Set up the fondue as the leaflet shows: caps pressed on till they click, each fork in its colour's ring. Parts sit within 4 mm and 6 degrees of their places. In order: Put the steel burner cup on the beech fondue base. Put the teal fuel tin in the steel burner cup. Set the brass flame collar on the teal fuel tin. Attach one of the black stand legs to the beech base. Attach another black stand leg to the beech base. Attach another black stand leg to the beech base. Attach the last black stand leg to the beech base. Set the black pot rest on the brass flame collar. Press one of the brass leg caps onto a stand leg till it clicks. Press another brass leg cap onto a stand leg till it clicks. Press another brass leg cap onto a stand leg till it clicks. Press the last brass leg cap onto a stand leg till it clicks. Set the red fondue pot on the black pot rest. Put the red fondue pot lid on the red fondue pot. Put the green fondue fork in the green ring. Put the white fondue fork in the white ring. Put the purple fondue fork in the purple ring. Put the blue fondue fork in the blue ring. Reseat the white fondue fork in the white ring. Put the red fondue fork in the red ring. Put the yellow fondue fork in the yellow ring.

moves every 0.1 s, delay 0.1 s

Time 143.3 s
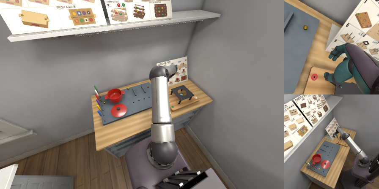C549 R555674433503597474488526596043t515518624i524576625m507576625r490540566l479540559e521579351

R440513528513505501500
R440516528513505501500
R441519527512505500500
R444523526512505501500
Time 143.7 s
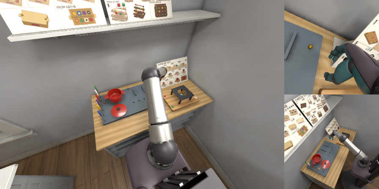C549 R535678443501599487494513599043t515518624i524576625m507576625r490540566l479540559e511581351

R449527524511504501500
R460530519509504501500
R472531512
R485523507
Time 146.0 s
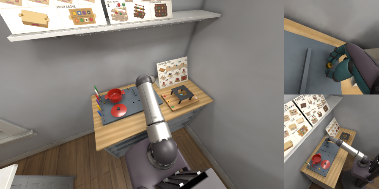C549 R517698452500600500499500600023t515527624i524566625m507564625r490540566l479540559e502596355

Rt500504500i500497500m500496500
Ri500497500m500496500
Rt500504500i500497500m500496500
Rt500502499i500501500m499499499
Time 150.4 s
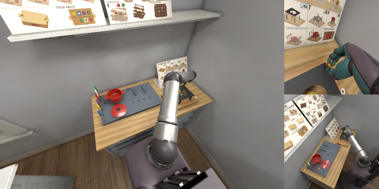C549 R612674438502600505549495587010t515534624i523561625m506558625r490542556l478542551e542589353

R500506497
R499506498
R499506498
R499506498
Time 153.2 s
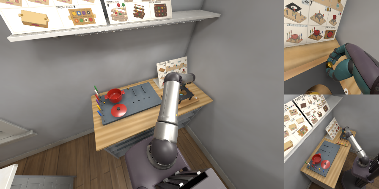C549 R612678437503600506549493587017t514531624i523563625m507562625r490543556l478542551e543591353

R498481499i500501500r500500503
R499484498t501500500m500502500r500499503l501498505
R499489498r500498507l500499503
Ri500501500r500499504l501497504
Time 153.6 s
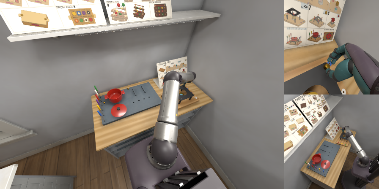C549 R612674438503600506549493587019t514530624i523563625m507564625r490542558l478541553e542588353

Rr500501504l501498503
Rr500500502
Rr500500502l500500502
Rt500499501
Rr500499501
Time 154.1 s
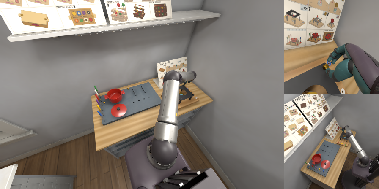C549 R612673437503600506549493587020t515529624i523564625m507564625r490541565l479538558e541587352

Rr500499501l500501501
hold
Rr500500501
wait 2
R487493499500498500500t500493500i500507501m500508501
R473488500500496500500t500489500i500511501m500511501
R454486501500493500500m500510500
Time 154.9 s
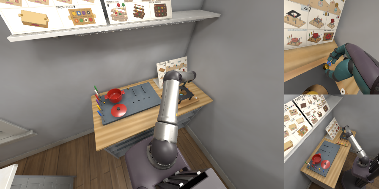C549 R611672437503600506548493587023t515528625i523566625m507566625r490540566l478539559e541587352

R439490502499491500500
R430495502499490500500e464477494
R425499503499489500500
R423501503499489500500
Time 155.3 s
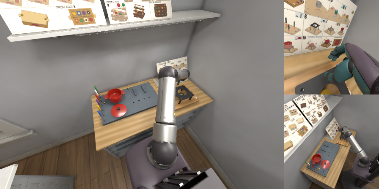C549 R592669439502600506539494592043t514518625i523575626m507576625r490540566l478539559e532579350

R423503502499489500500
R423504502498488500500
R424505502498488500500
R424506503499488500500e467494495
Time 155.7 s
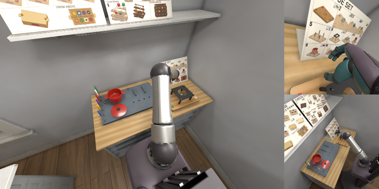C549 R568670440502600505527495596043t514518625i523575626m507576625r490540566l478539559e522573348

R424506503499489500500
R423507503499489501500
R423507502499488501500
R424507502499488500500
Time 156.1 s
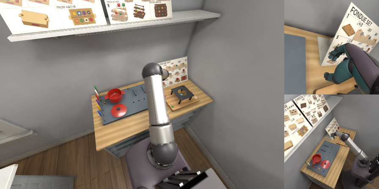C549 R544673441501600504515496599043t514518625i523575626m507576625r490540566l478539559e512571346

R424507502499488500500
R424508503499489500500e464510496
R424509503499489500500e463513496
R425510503499489500500e464515496
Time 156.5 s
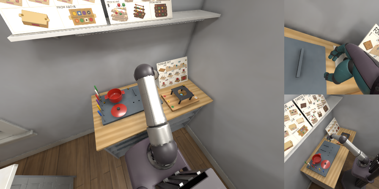C549 R519675442501600503502497600043t514518625i523575626m507576625r490540566l478539559e502572344

R425510503499488500500e465517496
R425511503499488501500e466520497
R425512503499489501500e467522497
R425513503499489500500e468525497
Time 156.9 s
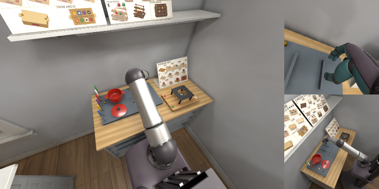C549 R495679443501600502489499599043t514518625i523575626m507576625r490540566l478539559e491577343

R426515503499489500500e469529497
R427517503500489500500e471533498
R431521502499489501500e474536498
R442524502500491501500e480536501
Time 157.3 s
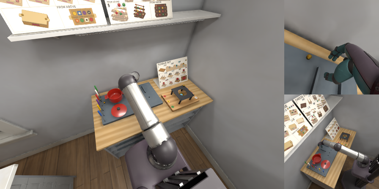C549 R471684445501600500477500597043t514518625i523575626m507576625r490540566l478539559e481586342

R456526501500493501500e487533503
R474520500
hold
R496503499
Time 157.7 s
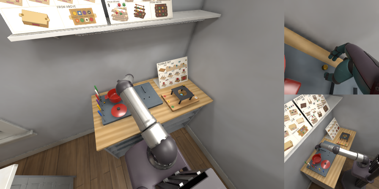C549 R458691445500600500470500595043t514518625i523575626m507576625r490540566l478539559e475596342

R500500499500500500500
hold
hold
hold
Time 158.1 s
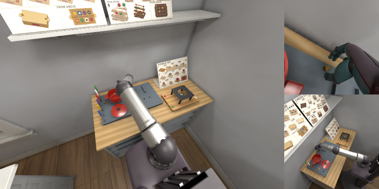C549 R457692445500600500470500595043t514518625i523575626m507576625r490540566l478539559e475597343

hold
hold
R502499500
R503499500
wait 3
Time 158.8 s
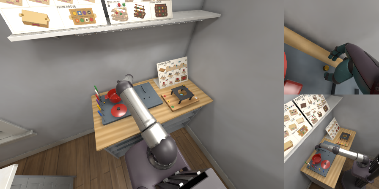C549 R457692445500600500470500595043t514518625i523575626m507576625r490540566l478539559e475597343

hold
R503506499t501507500i500493500m500495500
R504512498
R505516498t500507500i500493500m500495500
R503514498t500505500i500493500m500495500
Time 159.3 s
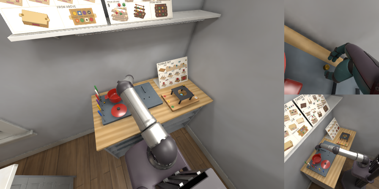C549 R458694445500600500470500595032t515523625i523569626m507572625r490540566l478539559e475598343

R502510499t500505500i500493500m500495500
R501507499t500505500i500493500m500495500
Rt500505500i500493499m500495500
Rt500505500i500493499m500495500
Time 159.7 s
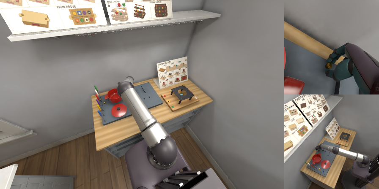C549 R458698445500600500470500595020t515529625i523561626m507566625r490540566l478539559e476600344

Rt500505500i500493500m500495500
Rt500500499i500499500m500495500
Rt500500499i500500499m500495500
Rm500495500
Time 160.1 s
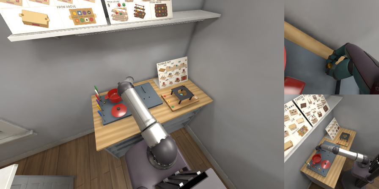C549 R458698445500600500470500595013t515531625i524558626m507560625r490540566l478539559e476600344

Rm500494500
Rt501506499i499496499m499498499
Rt501514496i499493498m499496497r500500497l501500498
Rt502521493i498490497m499493495
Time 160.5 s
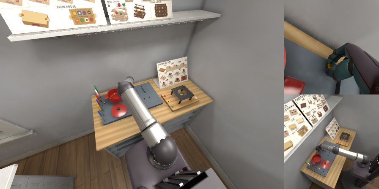C549 R458698445500600500470500595012t515530624i524557625m506557626r490540566l478539559e476600344

Rt501517494i498492497m500493496r500500497l501500497
Rt500512497i498493498m500495498r500500497
R502497499r500500497l501500498
R507489498500501501500r500500497l501500498
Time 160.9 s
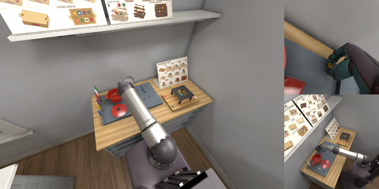C549 R458698445500600500470500595009t515533624i524557625m506557625r490540562l479539556e476600344

R516480496500503501500m500494497r500500497l500500498
R532474492500506500500
R548472488500509500500t500512496r500501497l500500498
R561474485500511500500
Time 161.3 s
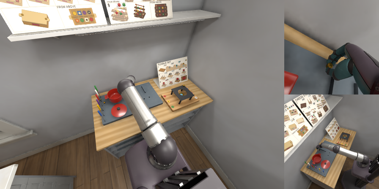C549 R464693444500600500474500597009t515533624i524557626m507557625r490540559l479539554e477595343

R569477483500512500500
R572480482499513500500t500513496i499492497m499494497r499501499l500501499e524465496
R573482482499514500500t500512496m499495497r499501499e524469496
R573483482499514500500t500514496m499494497l500501499e525473497
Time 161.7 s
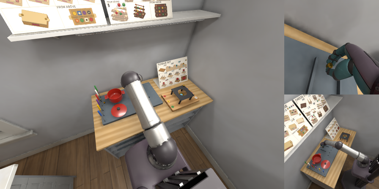C549 R485685439500600500487500599009t515533624i524557625m506557625r490541557l479540552e485581342

R574485482500514500500t500513496r500501499l500501499e528474497
R574486482500514499500t500512496m500495498e529477498
R574487481500514500500r500501499l500501499e530479498
R574487482500514500500e530482498
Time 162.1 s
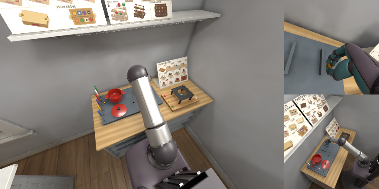C549 R508681434500600500503500600009t515533624i524556625m506557625r490542556l478541551e494572341

R574488481500514500500e529484498
R574488481499514500500e528487499
R574489481499514499500e527489499
R574489482500514500500e526492499
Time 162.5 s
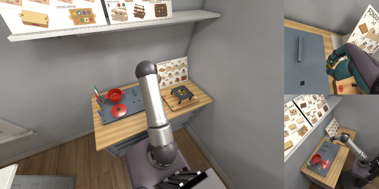C549 R532677428499600500518500598009t514533624i524556625m506557625r490543556l478542551e504566341

R574490481500514500500e525494500
R574489482500514500500e524496501
R574489481500514499500e523498502
R574490481500514499500
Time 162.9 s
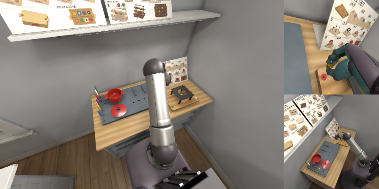C549 R555674423499600500533500594009t514533624i524556625m506557625r490543556l478542551e513563340

R574490481500514499500
R574491482500514500500
R574492481500515500500
R574492481500515500500
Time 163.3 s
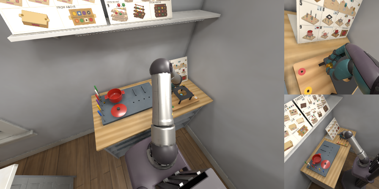C549 R576671418500600500546500589009t514533624i524556625m506557625r490543556l478542551e520563341

R574492481500515500500
R574493481500514500500e525518511
R574495481500514500500
R570497482500513499500
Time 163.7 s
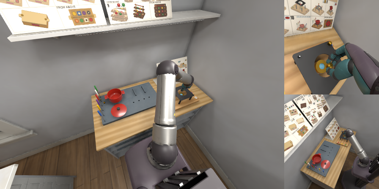C549 R602669412499600500561501579009t514533624i524556625m506557625r490543556l478542551e528567344

R565500483500513499500
R553506486500510499500
R540511489500508500500
R523510493
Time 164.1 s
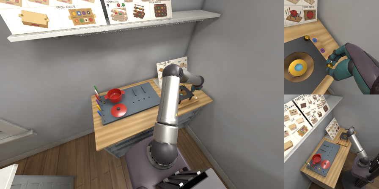C549 R622670407500600499571501570009t514533624i524556625m506557625r490543556l478542551e537574347

R511506496t501511497i498492497
hold
hold
hold
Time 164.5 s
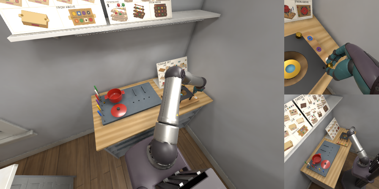C549 R626672406500600499573501568009t514533624i524556625m506557625r490543556l478542551e541578348

hold
hold
R498499498
hold
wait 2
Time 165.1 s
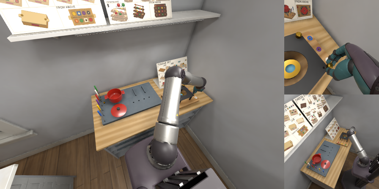C549 R626672406500600499573501568009t514533624i524556625m506557625r490543556l478542551e541577348

hold
R499500499501500500500
R499502499502500500500
R499504498504500500500
R499506498504500500500
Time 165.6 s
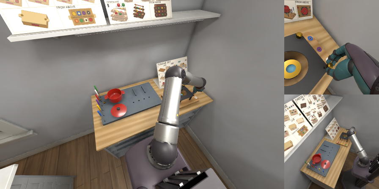C549 R626673406500600501573500568009t514533624i524556625m506557625r490543556l478542551e541577348

R499506497504500500500
R498507498
R499506498t502512496i497491496m500496498
R499506499501500500500
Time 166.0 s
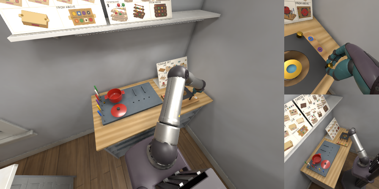C549 R626675406500600504573497568009t514533624i524556625m506557625r490543556l478542551e544576346

R499506499
R499506499
R500505499
R499505499
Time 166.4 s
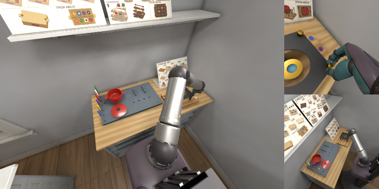C549 R626677406499600505573497568009t515532624i523556625m506557625r490543556l478542551e545576346

R499504499
R499503498
hold
Rt501513497
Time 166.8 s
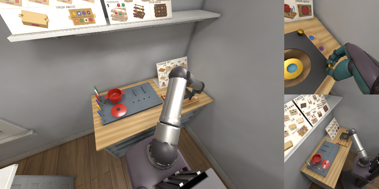C549 R626679406500600505573497568009t515533624i523556625m506557625r490543556l478542551e546577346

Rt502515495i498490496m500495498
Rt502517495i498489496m500494498
R500499499t502518494
hold
Ri498488495m500493497
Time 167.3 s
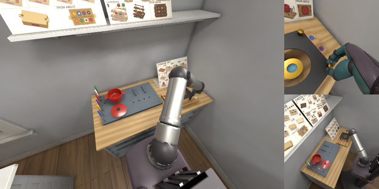C549 R626679406499600505573497568009t515533624i523556625m506557625r490543556l478542551e546577346

hold
R499499498
hold
Rt501511497i499493498m500496499
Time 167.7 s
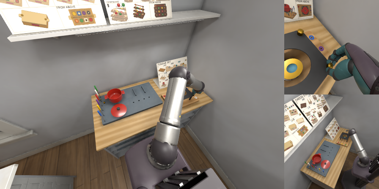C549 R626678406499600505573497568008t515533624i523556625m506557625r490543556l478542551e546577346

Rt500502500i500499500m500499500
Rt500498500i500502500m500502500
Rt500496500i500504500m500504500
Rt500496500i500504500m500505500
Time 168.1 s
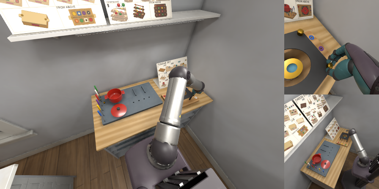C549 R626678406499600505573497568011t514532624i524557625m506558626r490543556l478542551e546576346

Rt500497500i500503500
Rt501500500i499504500m500503500r500500501l500500501
Rt500501500r500499502
R500497499i500503500m500502500r500499504l501499504
